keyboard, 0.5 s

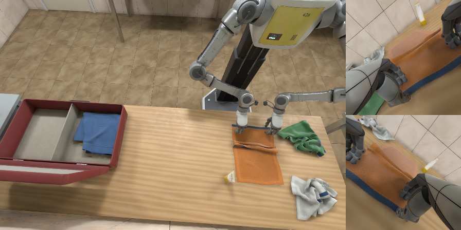R 463 1095 464, 0 100 -1, -5 -1 -100, 29, tips 15 28 134, 25 73 136, 6 73 136, -11 74 132. L 657 1096 455, 0 100 -1, 5 1 100, 29, tips 15 -28 134, 25 -73 135, 6 -73 135, -11 -73 131. Base. Camera 1117, 1 89 45, 100 -1 0

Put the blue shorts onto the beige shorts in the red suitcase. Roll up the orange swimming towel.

R> d1 f3 x6 thumb 1 3 1 index 0 -7 1 middle 0 -5 0 ring 0 -6 0 L> f3 x8 thumb 1 -6 1 index 0 5 0 middle 0 5 0 ring 0 5 0
